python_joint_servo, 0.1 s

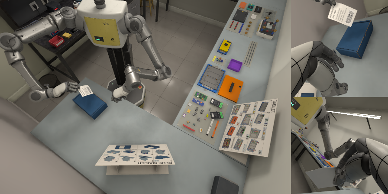R joints 82 57 -115 89 13 72 48, 520 -104 265, -33 63 -71, -32 63 71, 0, tips 19 47 123, 20 57 123, 7 49 67, -11 46 60. L joints 26 39 -16 129 69 -93 -9, 520 178 203, -2 1 -100, -37 93 2, 38, tips 14 -24 134, 26 -77 136, 7 -77 135, -11 -43 72. Torso joints 810. Base. Camera 971 420 1092, -48 -7 -87, -14 99 0
right.servo_j([1.432, 0.998, -2.000, 1.562, 0.222, 1.258, 0.834])
right.gripper.move(0.000)
right.move_thumb(0.019, 0.047, 0.123)
right.move_index(0.020, 0.057, 0.123)
right.move_middle(0.007, 0.049, 0.067)
right.move_ring(-0.011, 0.046, 0.060)
left.servo_j([0.454, 0.688, -0.282, 2.258, 1.210, -1.615, -0.164])
left.gripper.move(0.038)
left.move_thumb(0.014, -0.024, 0.134)
left.move_index(0.026, -0.077, 0.136)
left.move_middle(0.007, -0.077, 0.135)
left.move_ring(-0.011, -0.043, 0.072)
torso.move(0.810)
base.move(0.000, 0.000, 0.000)

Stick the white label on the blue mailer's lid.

right.servo_j([1.433, 0.995, -2.001, 1.560, 0.223, 1.257, 0.837])
right.move_thumb(0.021, 0.067, 0.112)
right.move_index(0.024, 0.039, 0.110)
right.move_middle(0.007, 0.048, 0.068)
right.move_ring(-0.011, 0.045, 0.061)
left.servo_j([0.451, 0.690, -0.278, 2.256, 1.213, -1.613, -0.168])
left.move_thumb(0.014, -0.023, 0.134)
left.move_index(0.026, -0.078, 0.136)
base.move(-0.003, -0.006, -0.006)
